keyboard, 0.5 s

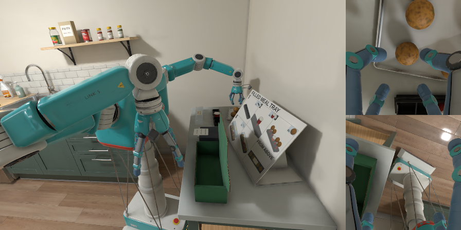R -71 274 362, -1 100 0, -82 0 57, 126, tips 0 -73 123, 72 0 123, 0 72 123, -72 0 123. L 424 501 1205, 0 100 1, 59 1 -81, 58, tips 0 35 123, 36 0 123, 0 -36 124, -35 0 123. Base. Camera 584, -4 42 91, 99 11 0

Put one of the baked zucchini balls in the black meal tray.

L> a1 f47 s5 x19 thumb 0 -8 0 index -9 0 0 middle 0 10 0 ring 8 0 0
